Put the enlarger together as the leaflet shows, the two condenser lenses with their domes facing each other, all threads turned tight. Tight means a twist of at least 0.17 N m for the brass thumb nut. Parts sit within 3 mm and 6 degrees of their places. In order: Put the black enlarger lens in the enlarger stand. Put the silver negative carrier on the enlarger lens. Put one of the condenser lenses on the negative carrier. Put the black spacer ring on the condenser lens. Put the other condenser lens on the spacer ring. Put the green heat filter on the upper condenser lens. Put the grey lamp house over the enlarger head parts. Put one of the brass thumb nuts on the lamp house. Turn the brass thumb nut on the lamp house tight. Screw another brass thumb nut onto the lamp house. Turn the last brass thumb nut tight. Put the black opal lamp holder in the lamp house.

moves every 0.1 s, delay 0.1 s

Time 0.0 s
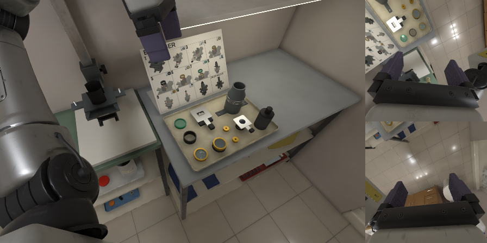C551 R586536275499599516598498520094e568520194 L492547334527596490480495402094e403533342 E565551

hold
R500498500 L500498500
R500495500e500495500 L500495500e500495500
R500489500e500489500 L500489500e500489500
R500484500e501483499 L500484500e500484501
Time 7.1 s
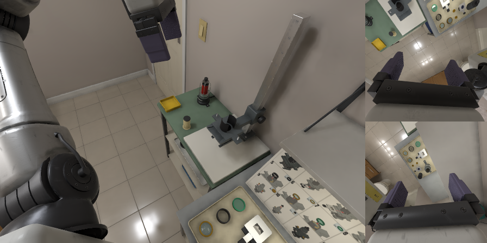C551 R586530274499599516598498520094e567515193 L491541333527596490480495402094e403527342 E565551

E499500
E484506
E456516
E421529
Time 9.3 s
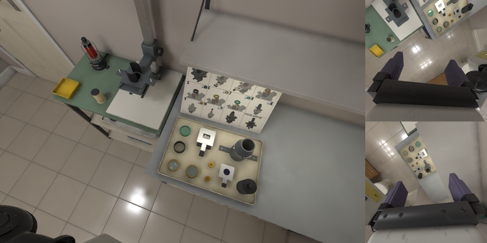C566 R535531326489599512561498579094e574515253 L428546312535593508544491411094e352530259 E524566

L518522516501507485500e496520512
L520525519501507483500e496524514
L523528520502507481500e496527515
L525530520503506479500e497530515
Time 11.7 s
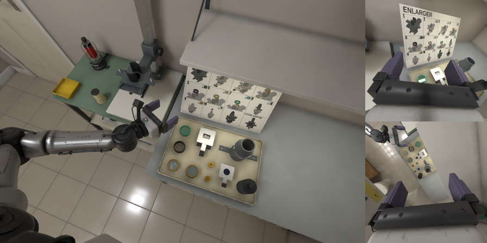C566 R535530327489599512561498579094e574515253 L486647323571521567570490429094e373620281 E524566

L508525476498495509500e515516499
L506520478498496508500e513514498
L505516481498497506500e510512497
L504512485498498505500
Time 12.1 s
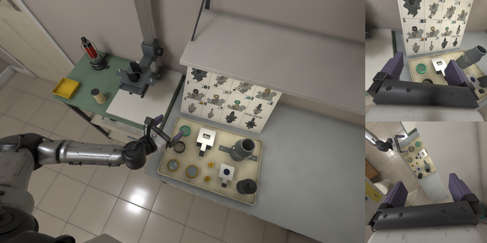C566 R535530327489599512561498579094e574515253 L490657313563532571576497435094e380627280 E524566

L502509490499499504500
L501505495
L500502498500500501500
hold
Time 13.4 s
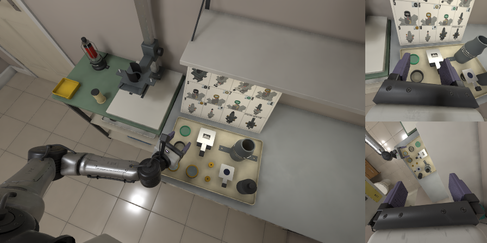C566 R535530327489599512561498579094e574515253 L500664301554538575581499441062e394641274 E524566

L536517467497492502500
L536517466497492501500
L536517466497493501500
L535516466497493502500e547516472
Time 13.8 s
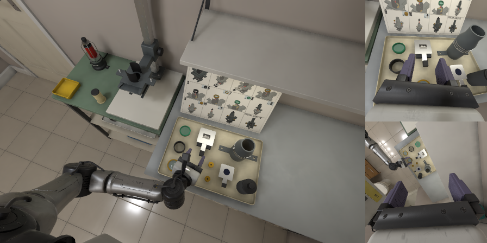C566 R535530327489599512561498579094e574515253 L515671286545542579587499451048e414654262 E524566

L535516466497493502500
L536516466497493501500
L535516467497493501500
L531514470497494502500
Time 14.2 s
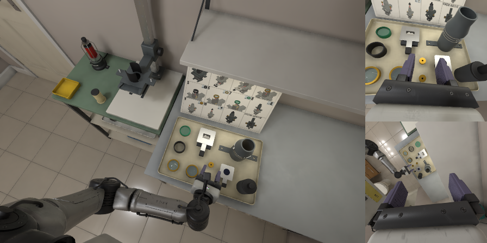C566 R535530327489599512561498579094e574515253 L530678272535547581592499460048e434660250 E524566

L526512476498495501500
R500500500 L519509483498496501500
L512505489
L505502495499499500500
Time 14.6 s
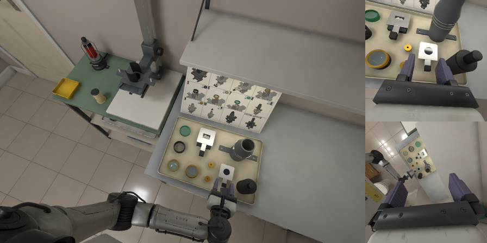C566 R535530327489599512561498579094e574515253 L542684261528550582595500468048e448660239 E524566

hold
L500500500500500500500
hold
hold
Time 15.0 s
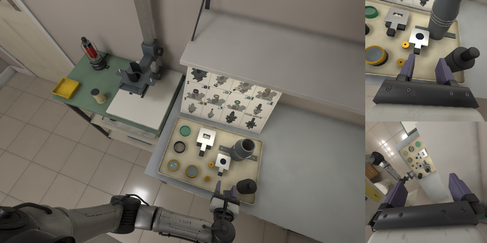C566 R535530327489599512561498579094e574515253 L543684260527550582595500469048e450660238 E524566

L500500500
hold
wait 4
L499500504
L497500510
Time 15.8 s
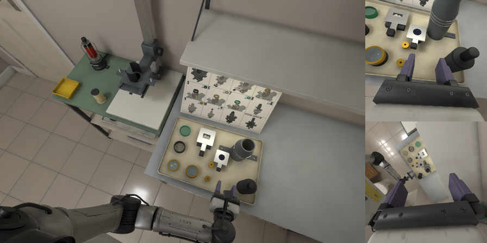C566 R535530327489599512561498579094e574515253 L543684260527550582595500469048e450660238 E524566

L495501518500501500500
L493501524500502500500
L492501527500502500500
L493500527500502500500
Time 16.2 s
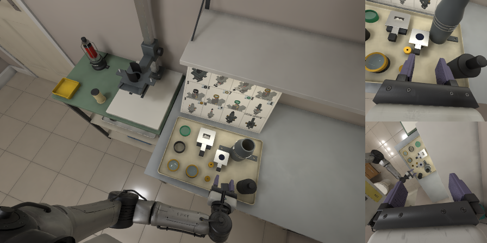C566 R535530327489599512561498579094e574515253 L541684267528550582595500468048e447660242 E524566

L495500521
L496500513500501500500
L498501506
hold
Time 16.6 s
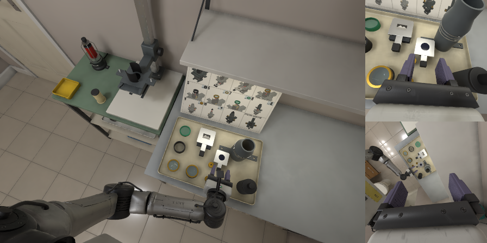C566 R535530326489599512561498579094e574515253 L539684276530550581594500466048e444660248 E524566

hold
hold
hold
L501504501500500500488
L501509503
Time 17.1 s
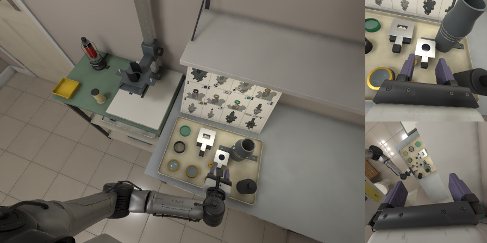C566 R535530327489599512561498579094e574515253 L539685276530550581594500465048e444660248 E524566

L502514504
L502518504
L501519503
L500518501
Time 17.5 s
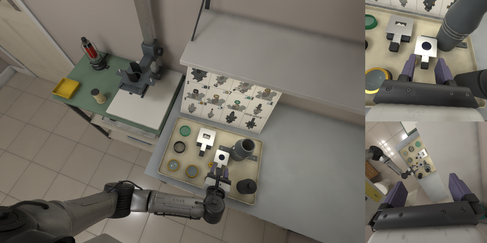C566 R535530327489599512561498579094e574515253 L539690278530550581594500466040e445660248 E524566

L500515500500500500500
L500511499
L500506500
hold
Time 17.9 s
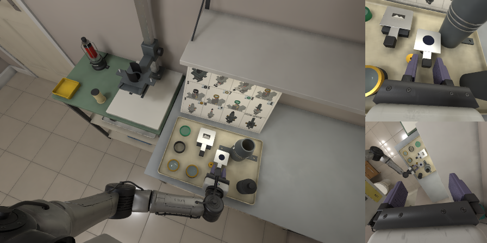C566 R535530327489599512561498579094e574515253 L539696278530550581594500466036e445660248 E524566

hold
L500500500500500500464
L500500500
hold
hold
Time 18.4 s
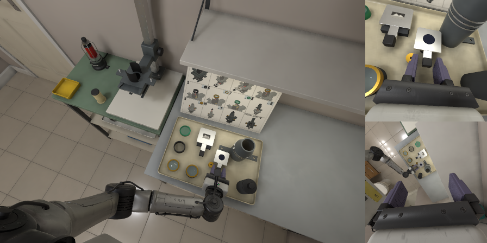C566 R535530327489599512561498579094e574515253 L539697278530550581594500466034e445660248 E524566

hold
hold
hold
hold
L500493500
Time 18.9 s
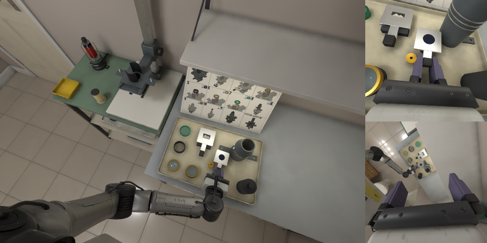C566 R535530327489599512561498579094e574515253 L539697278530550581594500466018e445660248 E524566

L499485501
L492475504
L482470509
L468476517e468499517
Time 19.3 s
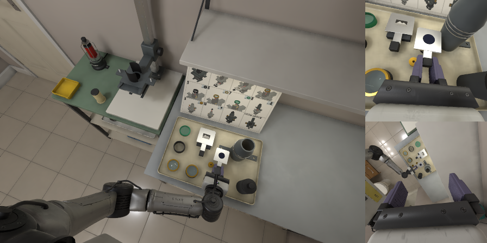C566 R535530326489599512561498579094e574515253 L537689279530550581594500465018e443660249 E524566

L456486524
L450493527
L449496527
L450497527
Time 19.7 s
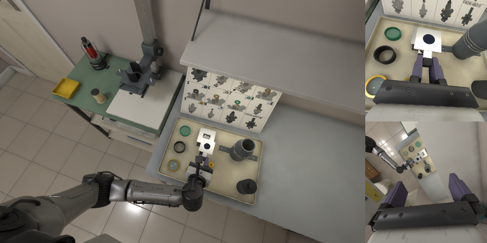C566 R535530326489599512561498579094e574515253 L519684289530550581594500465018e426658256 E524566

L449497527
L448498526
L448498526
L450497527
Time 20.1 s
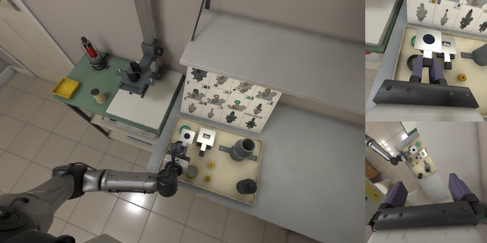C566 R535530327489599512561498579094e574515253 L497683300530550581594500465018e405652262 E524566

L450496527
L450497527
L449498527
L449497527
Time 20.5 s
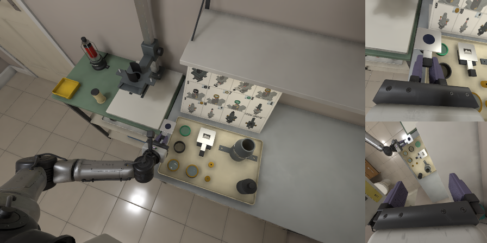C566 R535530327489599512561498579094e574515253 L476681312530550581594500465018e385640267 E524566

L449497526
L449497526e467460509
L449497526
L449496527
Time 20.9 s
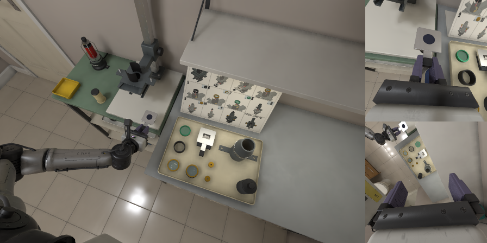C566 R535530326489599512561498579094e574515253 L454680323530550581594500465018e370624271 E524566

L451497527
L460499530
L473500532
L488502526
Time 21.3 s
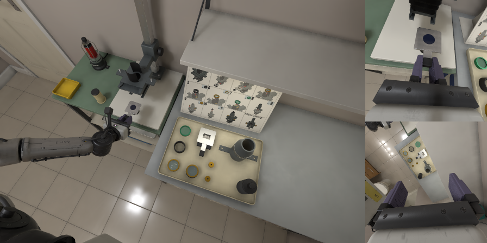C566 R535530327489599512561498579094e574515253 L436680335530550581594500465018e360610273 E524566

L498502518
L502501509
L501500503501500500500
hold
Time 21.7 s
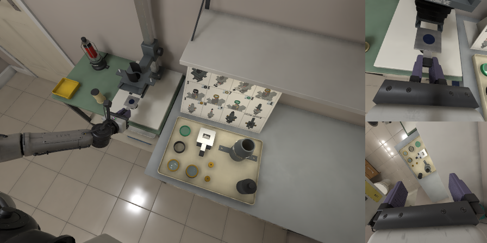C566 R535530327489599512561498579094e574515253 L434680342530550581594500466018e361609274 E524566

hold
hold
L502500504
L503501508
L504501511
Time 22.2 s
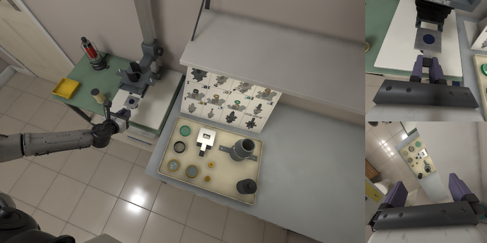C566 R535530326489599512561498579094e574515253 L435680342530550581594500465018e361610275 E524566

L503502511
L503502509
L502502508
L503501507
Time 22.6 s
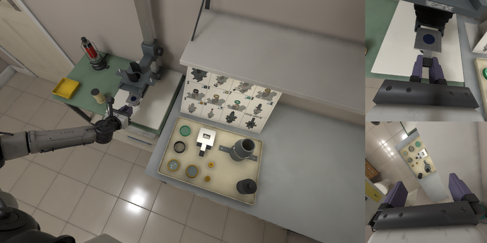C566 R535530327489599512561498579094e574515253 L436681347530550581594500465018e364612276 E524566

L503500508
L504499510
L505499515
L508498523
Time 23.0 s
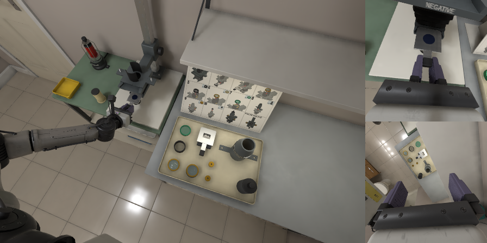C566 R535531326489599511561498579094e574515253 L437682348530550581594500465018e365613277 E524566

L510497531
L510497529
L506499517
L505499513
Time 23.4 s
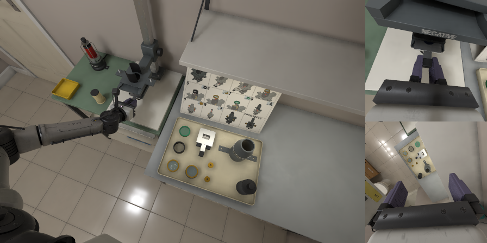C566 R535530326489599512561498579094e574515253 L440682358530550581594500466018e369615281 E524566

L504498511
L502499507
L501499505
hold
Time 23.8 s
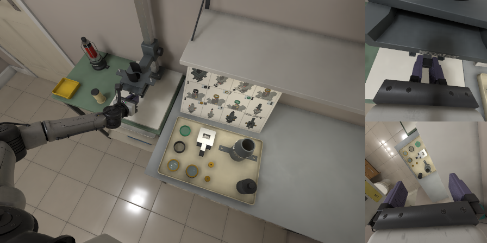C566 R535530326489599512561498579094e574515253 L442682362530550581594500465018e372616283 E524566

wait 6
L500499500501500500510
L500499500501500500507
hold
hold
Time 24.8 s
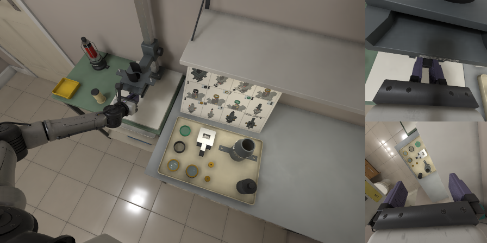C566 R535530327489599512561498579094e574515253 L442682363530550581594500465018e372616283 E524566

hold
hold
L499500496
L496500491
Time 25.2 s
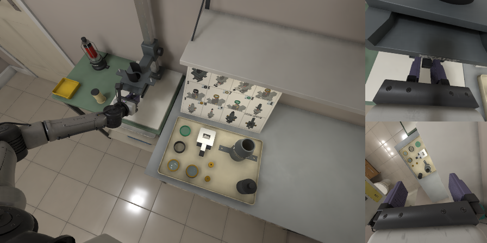C566 R535530327489599512561498579094e574515253 L442681363530550581594500465025e372617283 E524566

L493500482
L491500473
L494498464499500500527
L502495456
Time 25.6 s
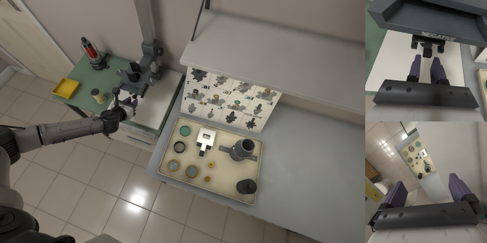C566 R535530327489599512561498579094e574515253 L439681356530550582594500466025e368615280 E524566

L515492453498500501500
L528491456497499501500
L538492461496499501500
L544494463496500501500
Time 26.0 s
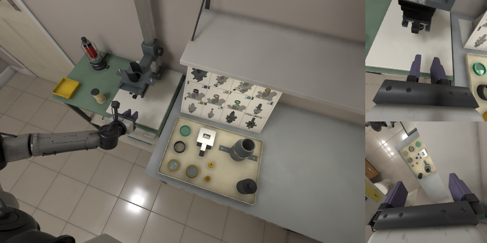C566 R535530327489599512561498579094e574515253 L445678337529552580594500466025e365614276 E524566

L546497465496500501500
L547498468496500501500
L549500470496499502500
L549502472496499502500
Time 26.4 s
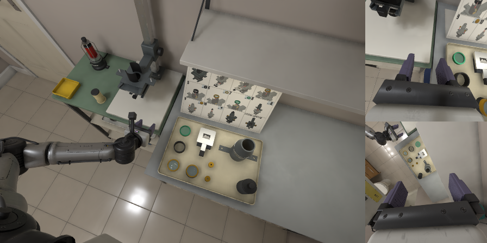C566 R535530327489599512561498579094e574515253 L463677322528557577594500467052e373625275 E524566

L550504473496500501500
L550504475496500501500
L551506477496499501500
L553507479496499501500
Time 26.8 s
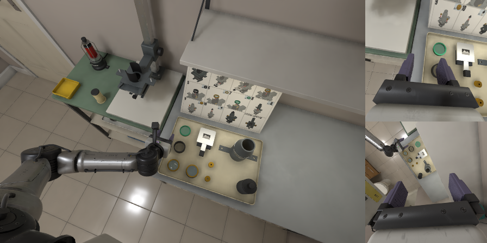C566 R535530327489599512561498579094e574515253 L484678310525562574595500467052e391640274 E524566

L553510482496500502500
L552512485496500502500
L550513489496499501500
L545513492496500501500
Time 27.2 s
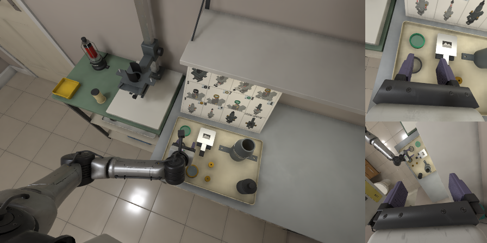C566 R535530327489599512561498579094e574515253 L507682303523567570595501468052e414650272 E524566

L536511495497500501500
L523509498498500500500
L513505499
L505502500
